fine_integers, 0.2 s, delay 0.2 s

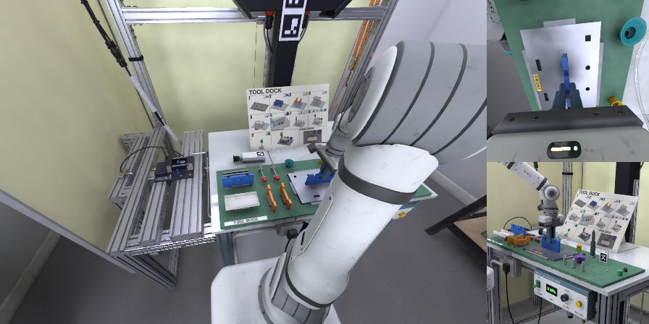R 383 -242 68, 0 0 -100, 100 0 0, 8. Camera 5 137 562, 71 -12 -70, -16 -99 0
38282,-24226,6775,-22181,-22232,10,779

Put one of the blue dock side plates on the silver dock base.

38289,-24218,6749,-22182,-22233,10,2179
